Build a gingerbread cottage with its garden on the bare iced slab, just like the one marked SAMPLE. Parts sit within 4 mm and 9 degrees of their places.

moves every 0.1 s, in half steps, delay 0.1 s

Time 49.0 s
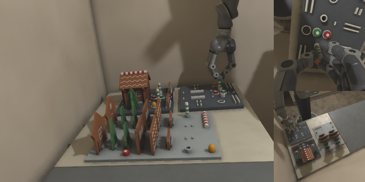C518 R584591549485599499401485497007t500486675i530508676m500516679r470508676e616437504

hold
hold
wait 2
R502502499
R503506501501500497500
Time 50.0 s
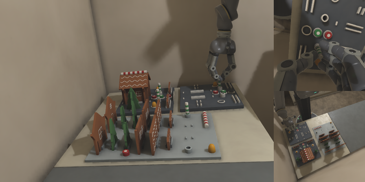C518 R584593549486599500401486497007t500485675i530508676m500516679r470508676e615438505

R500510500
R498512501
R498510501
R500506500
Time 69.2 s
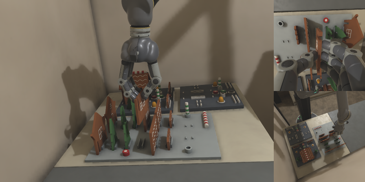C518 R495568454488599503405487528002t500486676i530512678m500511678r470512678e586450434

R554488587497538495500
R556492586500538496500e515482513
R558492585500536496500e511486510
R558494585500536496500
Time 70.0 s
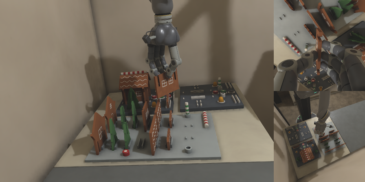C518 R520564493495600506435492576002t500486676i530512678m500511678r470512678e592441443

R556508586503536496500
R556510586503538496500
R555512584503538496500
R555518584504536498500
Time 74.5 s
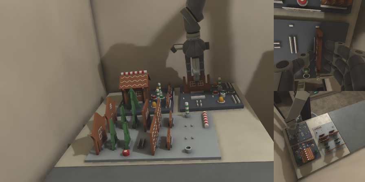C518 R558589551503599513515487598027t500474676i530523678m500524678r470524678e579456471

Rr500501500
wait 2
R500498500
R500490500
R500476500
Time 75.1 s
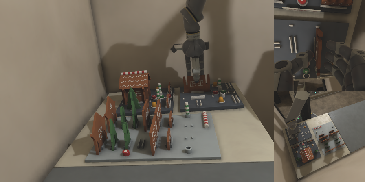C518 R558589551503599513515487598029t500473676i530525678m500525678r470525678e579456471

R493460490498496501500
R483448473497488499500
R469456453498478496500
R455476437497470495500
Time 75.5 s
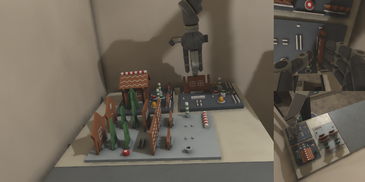C518 R555580547502599512509488599029t500473676i530525678m500525678r470525678e582451468

R446490428496464495500
R448494427496464497500e504494461
R450494426496464497500e502496462
R447494425496464497500e504494467
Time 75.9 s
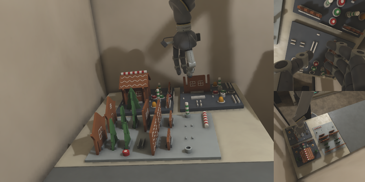C518 R543577529502599510478491597029t500473676i530525678m500525678r470525678e584448457

R445494426496464497500e505494473
R448494427496464497500
R448494427496464497500
R447496425496464497500
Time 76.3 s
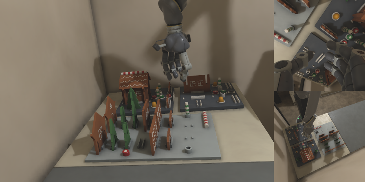C518 R531576513502600508452493587029t500473676i530525678m500525678r470525678e585447451

R447496425496464497500
R448496427496464497500
R448498427497464499500
R448500427497464499500
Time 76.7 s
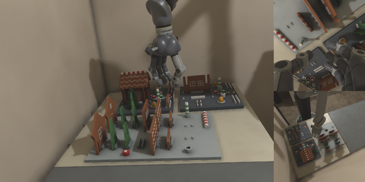C518 R521575498502600507432496573029t500473676i530525678m500525678r470525678e585448447

R450500426496464497500
R448500427496464500500
R448500427496464500500
R448500427497464499500
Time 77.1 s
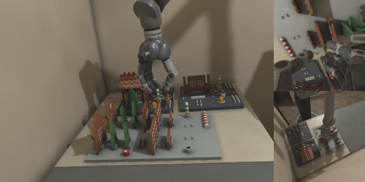C518 R509575481501600505414498551029t500473676i530525678m500525678r470525678e583450444

R447502425497464499500
R447504425496464500500
R448506427496464500500e481532483
R449506429498464501500
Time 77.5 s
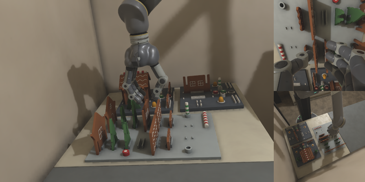C518 R496576463501600503402501521029t500473676i530525678m500525678r470525678e579457440

R449506425498464501500
R448506427496464502500
R447508430496464502500
R449512429496464502500
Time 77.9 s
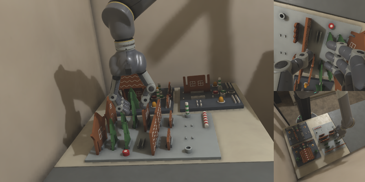C518 R486577448501600502400501497029t500473676i530525678m500525678r470525678e575464437

R453532434498468501500
R461558445498474501500
R475578465498482501500
R490584489
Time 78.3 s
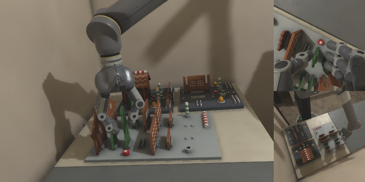C518 R477586434501600501404501474029t500473676i530525678m500525678r470525678e569478435

R500570500
R501546502
R501522502
R501508502
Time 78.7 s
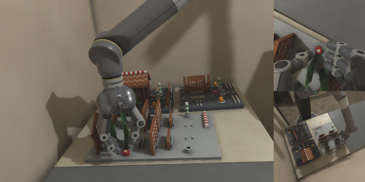C518 R477600433500600500404501472029t500473676i530525678m500525678r470525678e566488435

hold
hold
R503512501
R505526502498500501500
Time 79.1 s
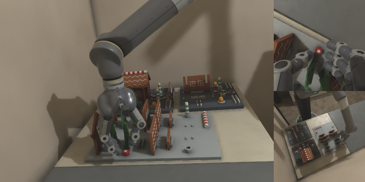C518 R477600434500600500404500472029t500473676i530525678m500525678r470525678e566488435

R503528501
R500520500
R500510500
hold
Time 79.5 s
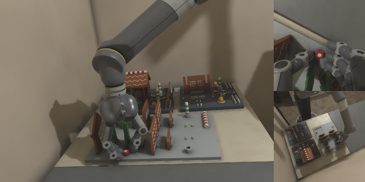C518 R477606434500600500404500472029t500473676i530525678m500525678r470525678e565491436

R500500500
hold
Rt500504500i500496500m500495500r500496500
Rt500505500i500495500m500494500r500495500
Rt500505500
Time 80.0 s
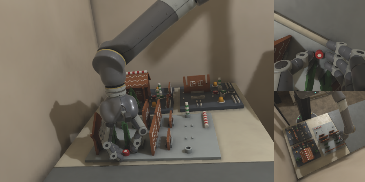C518 R477606434500600500404500472024t500475676i530523678m500522678r470522678e565491436

Rt500501500i500499500m500499500r500499500
R500502500t500504499i500498500m500498499r500498500
Rt500506498i500497499m500496499r500497499
Rt500508497m500495498
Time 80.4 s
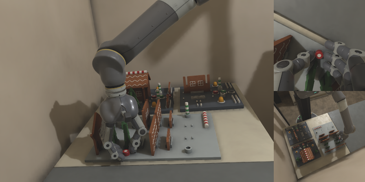C518 R477606434500600500404500472019t500478676i530520678m500520678r470520678e565491436

hold
R501498502t500506498i500498499m500494498r500498499
R501482502
R500460500
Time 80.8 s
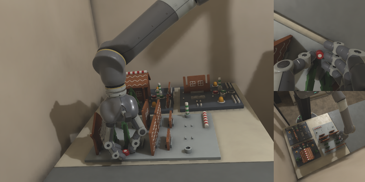C518 R477606434500600500404500472018t500480675i530518677m500521678r470517677e565490436

R502434499i500499500r500499500
R505418502500502500500
R518410516502510499500
R534416530503520496500
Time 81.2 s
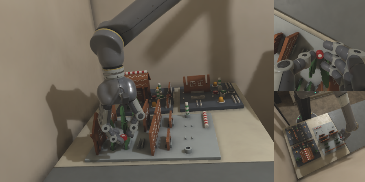C518 R478590434499600500403499474017t500480675i530517677m500521678r470517677e567481436

R548442541503528496500e532432494
R559472550503534496500e531442492
R563488554504536498500
R561492555504538498500
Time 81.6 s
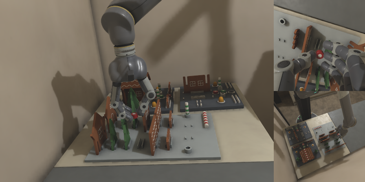C518 R489579444501600501400501496017t500480675i530516677m500521678r470516677e575465435

R563494554505536497500
R562494552505536497500
R562494552505536497500
R563496554504536498500
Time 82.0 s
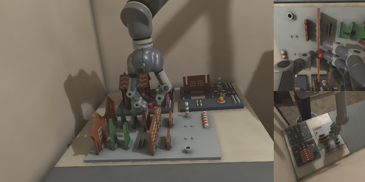C518 R505578458502600505404501528017t500480675i530516677m500521678r470516677e583453435

R563496554504536498500
R562496552506536499500
R562498551506536499500
R560498551504536500500
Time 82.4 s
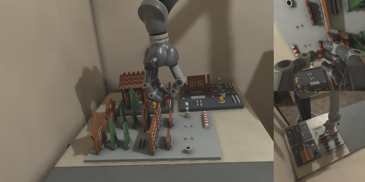C518 R517577469503600507414499551017t500480675i530516677m500521678r470516677e587448435

R561500555504536500500
R563500554506536499500
R562502552506534499500
R562502551505534502500e511490495
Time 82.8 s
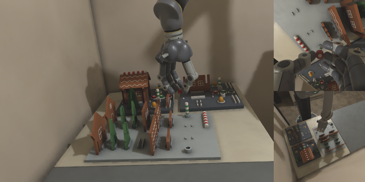C518 R532577482505599510434496575017t500480675i530516677m500521678r470516677e592443436

R561504555507536501500e509492496
R562504552507536501500e507494501
R562504552505536502500
R561506553505536502500
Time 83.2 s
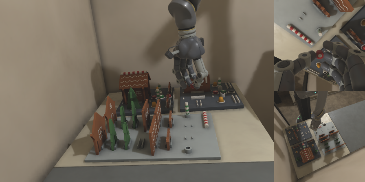C518 R544578493506599512454492588017t500480675i530516677m500521678r470516677e593442436

R561508553507536501500
R562510552507534501500
R562510552508534503500
R563512554506536504500
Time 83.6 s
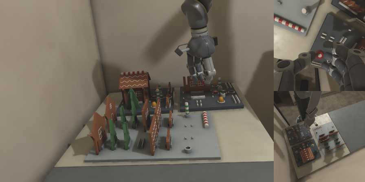C518 R560580506508599515484486598017t500480675i530516677m500521678r470516677e593441439

R563514554506536504500
R562514552508536503500
R562512552508536503500
R562512552506534504500
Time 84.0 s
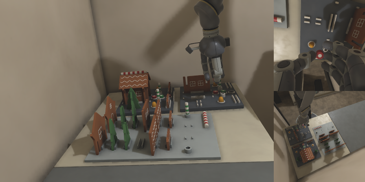C518 R574583518510598517512481598017t500480675i530516677m500521678r470516677e591442445

R563514554507534506500t500504499m500492498
R561516553509534505500
R562524551509536505500
R555536547507532506500
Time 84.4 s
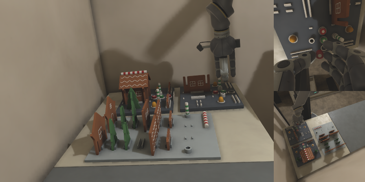C518 R586586529511597520535478591017t500480675i530516677m500520678r470516677e589443451

R537556531505520502500
R515566513503508501500
R503554501
R499534498
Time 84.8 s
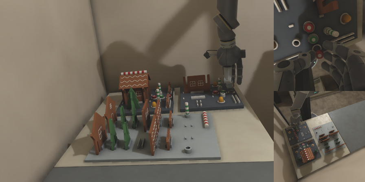C518 R592600535512597521547476585017t500479675i530516677m500520678r470516677e583450466

R499516498
hold
hold
hold
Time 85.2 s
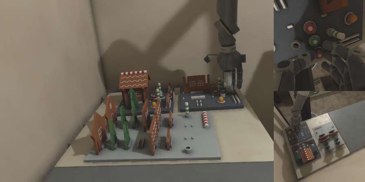C518 R592602535511597521547476585017t500479675i530516677m500520678r470516677e582451468

hold
R499500503498500501500
R499500503496500502500
R499500503496502502500
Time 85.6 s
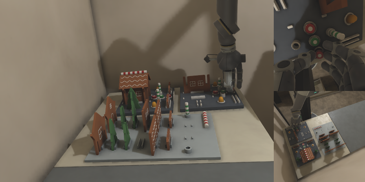C518 R592602535511597520547477585017t500479675i530516677m500520678r470516677e583451469

R499502503496502502500
R500504500
R500506500
R499504498
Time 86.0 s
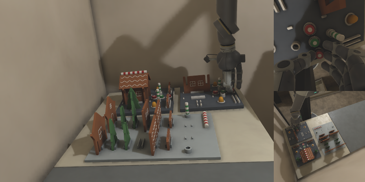C518 R592603535510598518548479585017t500479675i530516677m500520678r470516677e583451471

R498502496498500501500
R501502497493500503500e506496517
R504502503488500508500
R503502505486500509500
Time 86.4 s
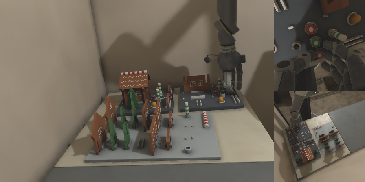C518 R592603535508599513548485586017t500480675i530516677m500520678r470516677e585450476

R503502505488500508500
R502500504491500504500
hold
R500500500
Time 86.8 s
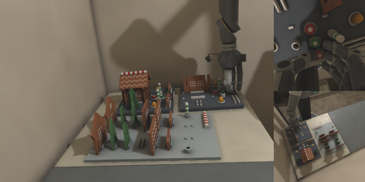C518 R592604536504600507549492587017t500480675i530516677m500520678r470516677e587449481

hold
Rt500503499m500494498
Rt500501500m500498499
Rt500499500i500501500m500501500r500501500
Rt500498500i500503500m500502500r500503500
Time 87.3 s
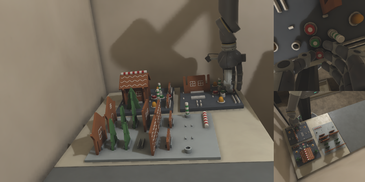C518 R592604536504600507549492587019t500479675i530516677m500521678r470516677e587449482

Rt500497500i500504500m500503500r500504500
Ri500503500r500503500
Rr500502500
Rt500498500i500502501r500502501
Ri500503501r500503501
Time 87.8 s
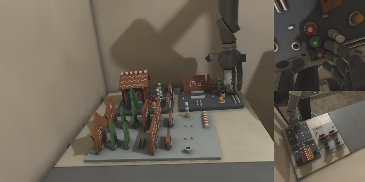C518 R592604536504600507549492587025t500476676i530520677m500524679r470521677e587449482

hold
R500496500m500499500r500502501
R500484500
R500470500t500499500
R500446500
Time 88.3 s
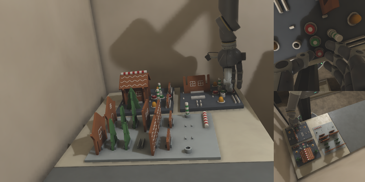C518 R592601536504600507549492587025t500475676i530522678m500523678r470523678e588448481

R496424497500496500500i500501501
R481416483500488500500
R463424469500478500500
R449450458500470500500
